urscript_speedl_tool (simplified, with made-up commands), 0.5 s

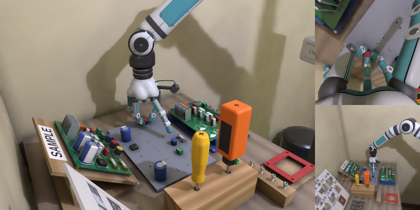R -50 403 692, 0 100 0, -93 0 -37, 14, tips 0 -15 147, 112 -37 129, 9 12 147, -9 12 147, -112 -36 129. Base. Camera 420, -1 45 89, 100 3 0

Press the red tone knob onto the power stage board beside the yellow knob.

speedl(in_tool([0.010, -0.030, -0.066, 0.00, 0.00, 0.03]), a=5)
rq_move(254)
set_thumb([0.000, 0.030, -0.025])
set_index([-0.020, 0.006, 0.016])
set_middle([-0.018, -0.024, -0.023])
set_ring([0.017, -0.024, -0.020])
set_little([0.020, 0.007, 0.015])
set_base([0.000, 0.000, 0.000])
